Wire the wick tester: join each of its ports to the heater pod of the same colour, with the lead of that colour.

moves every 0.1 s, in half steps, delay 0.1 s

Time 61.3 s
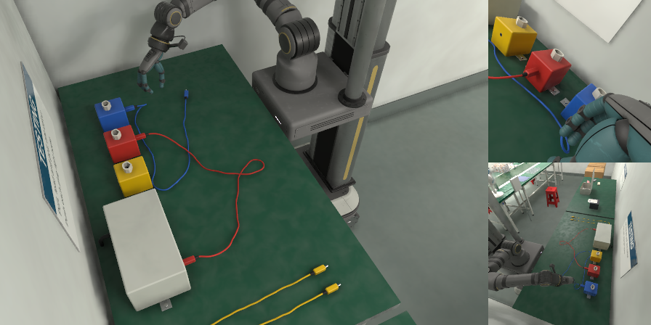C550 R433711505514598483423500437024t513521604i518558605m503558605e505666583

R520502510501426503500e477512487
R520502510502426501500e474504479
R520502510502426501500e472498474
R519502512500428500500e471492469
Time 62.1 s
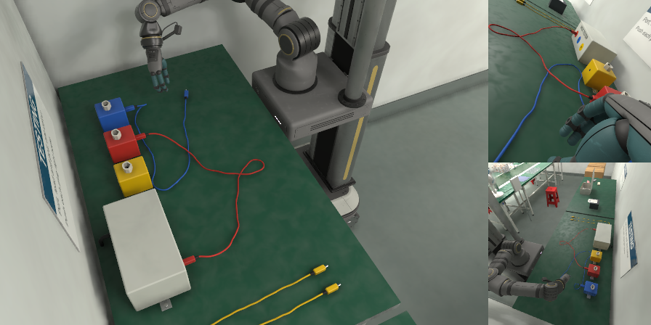C550 R440712509520598497489499401024t513521604i518558605m503558605e497666576

R520502510500426500500
R520502510502428501500e469500458
R522504511501428503500e474494457
R522504511499428502500e479484455
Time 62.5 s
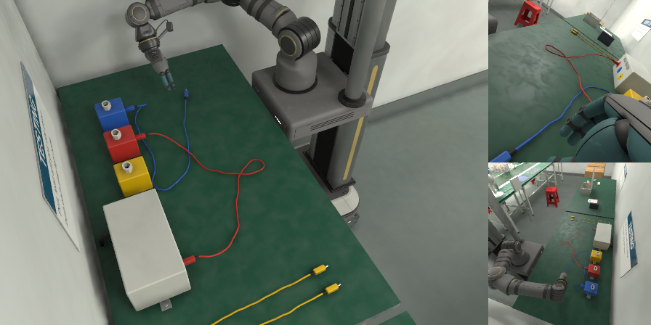C550 R444712511519598506535499406024t513521604i518558605m503558605e491666569

R522504511499428502500e480488458
R521504513500428500500e483488461
R523504513500428500500e487486463
R523504513500428500500e490484466
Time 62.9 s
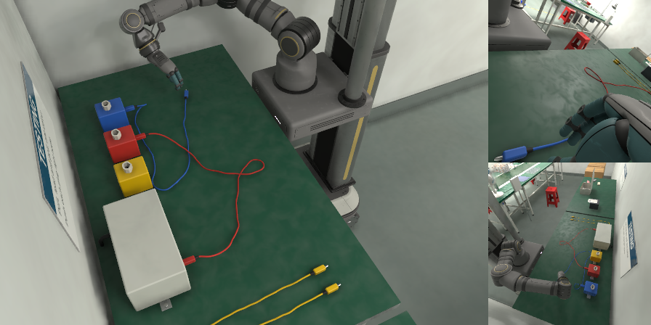C550 R447713513514598513570500428024t513521604i518558605m503558605e488664562

R522506511500426500500e494482467
R522506511500426500500e497480471
R519510512500428500500e498482473
R515514510500428500500e500478472
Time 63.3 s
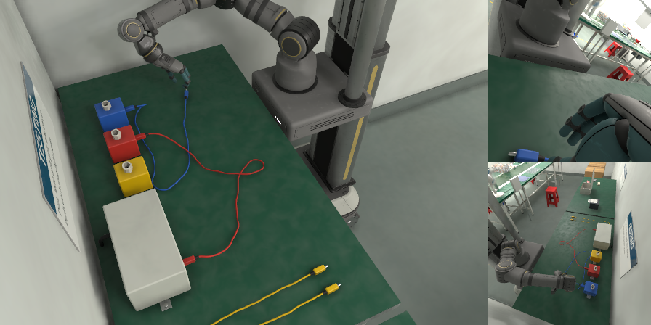C550 R450714515508598516591500458024t513521604i518558605m503558605e487661557

R510518508500432500500e500482474
R507512505500450500500
R503508503
hold
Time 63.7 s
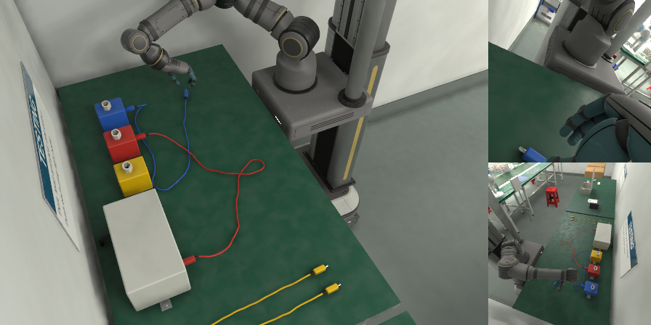C550 R452717517500598518600500500024t513521604i518558605m503558605e487658553

hold
hold
R499528504500500500500
R499554508500498500500
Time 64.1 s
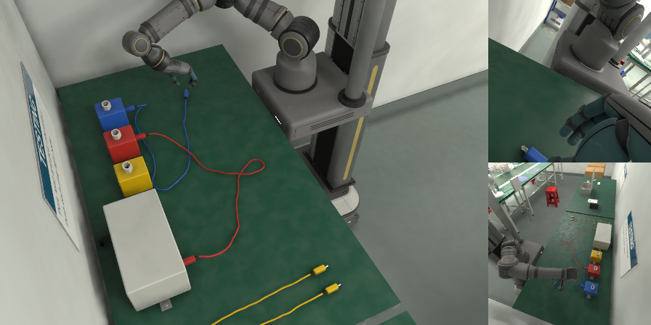C550 R452717517499598518600500504024t513521604i518558605m503558605e487658552

R498568510
R498560510
R499542508
R500528506
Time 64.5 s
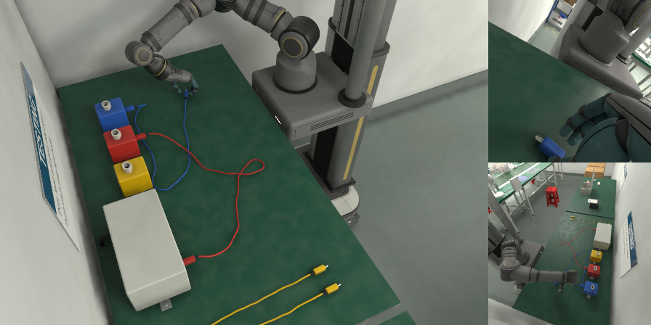C550 R452727519499598518600500505024t513521604i518558605m503558605e485662553

hold
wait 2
Rt500502500i500498500m500498500
Rt500504500i500496500m500496500
Ri500496500
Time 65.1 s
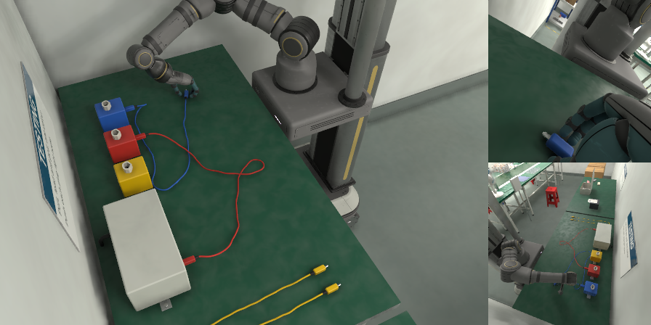C550 R452730519499598518600500505024t513521604i518558605m503557605e485663554

Rt500504500i500496500m500496500
Rt500503500i500496500m500496500
R500500500t500503500i500496500m500496500
Rt500503500i500496500m500496500
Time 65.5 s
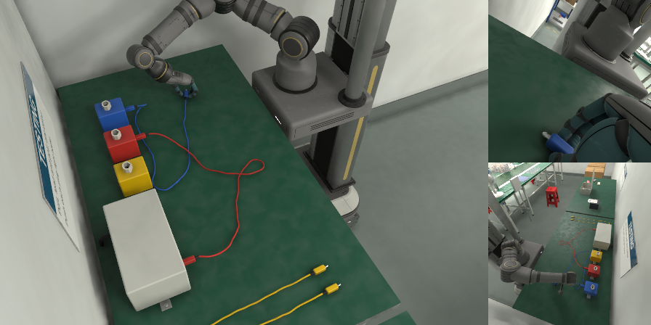C550 R452730519499598518600500505014t513526604i518553605m503553605e485663554

Rt500503500i500495500m500496500
Rt500499500i499500500m500498500
Rt500505499i499497499m500499500
Rt501512496i499493497m500498499
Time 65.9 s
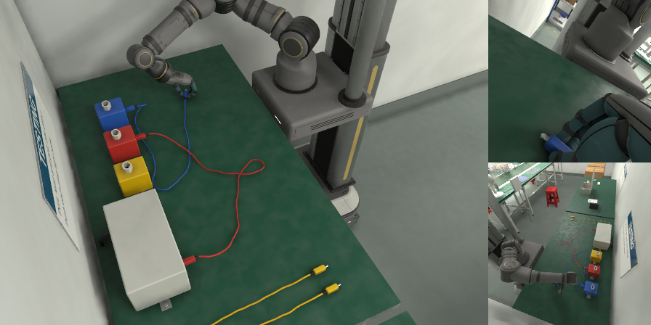C550 R452729519499598518600500505011t513526605i518550606m503549605e485663554

Rt501517494i500490496m500496498
hold
Ri500490496m501495498
hold
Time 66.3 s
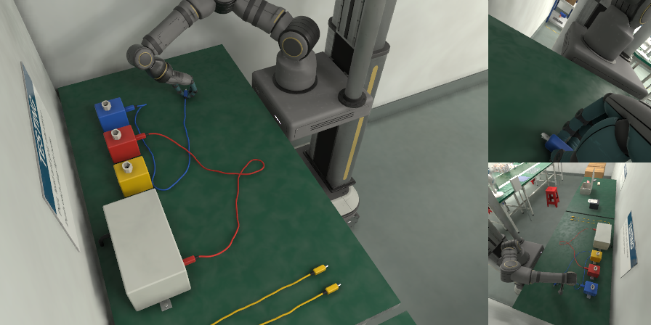C550 R452730519499598518600500505008t513529604i518549605m503550605e485663554

hold
R500474500
R500446500
R500412500
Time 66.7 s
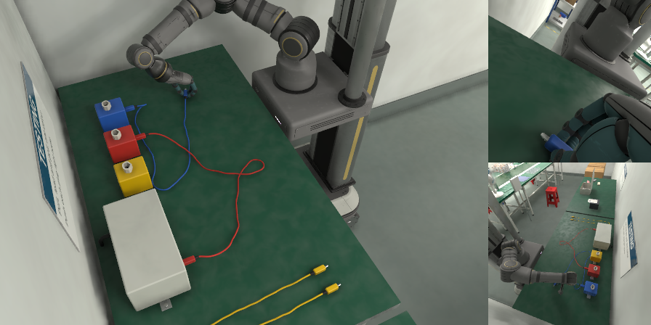C550 R452728519499598518600500505008t513529604i518549605m504550605e485663554

R500398500e521454491
R500418500
R500452500
hold
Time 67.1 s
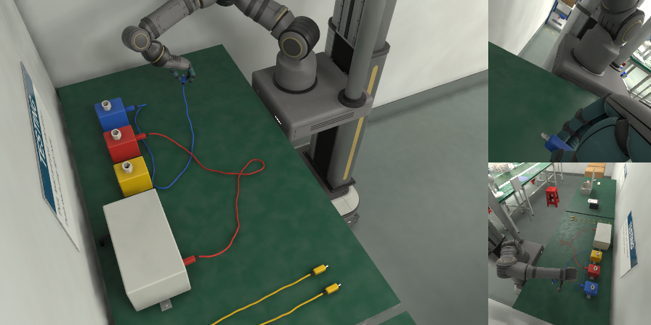C550 R452714519499598518600500505008t513529604i518549605m504550605e488657553

hold
hold
hold
B500503500
B500510500
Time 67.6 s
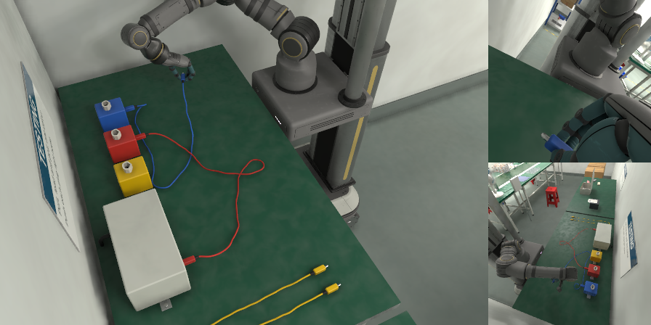C550 R452712519499598518600500505008t513529604i518549605m504550605e488656553

Rt502515495m500494497 B500522500
B500534500
B500546500
B500555500
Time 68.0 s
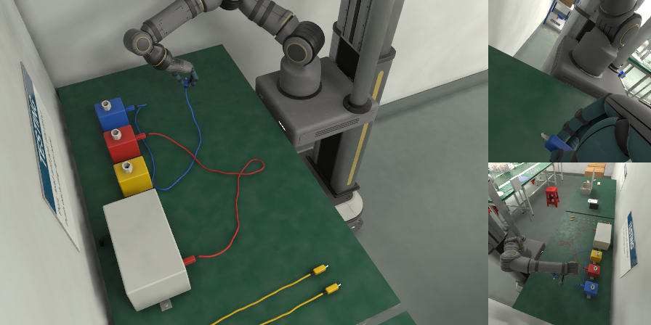C550 R456713511499598518600500505008t513528604i518549605m504549605e491656546

B500562500
B500566500
B500569500
B500570500
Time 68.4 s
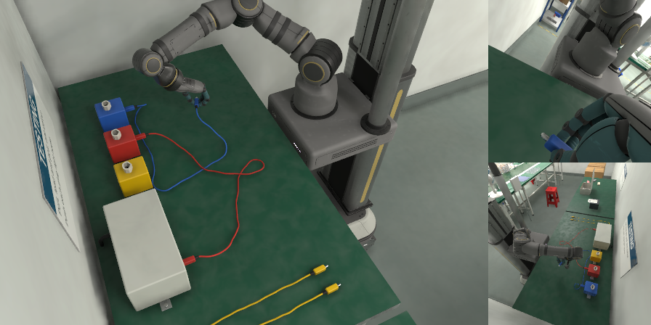C550 R467713487499598518600500505008t513528604i518549605m504549605e501656524

B500569500
B500565499
B500559499
B500551500
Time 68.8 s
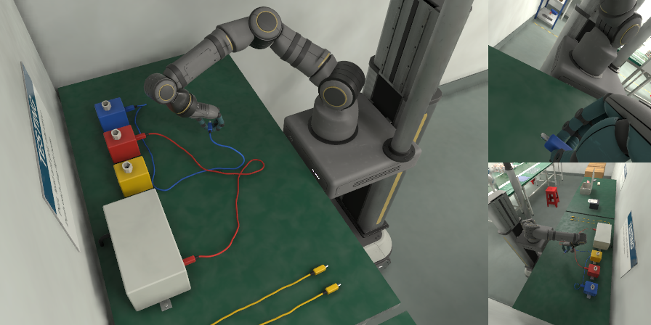C550 R478712462499598518600500505008t513528604i518549605m504549605e513656498

B500542500
B500531500
B500519500
hold
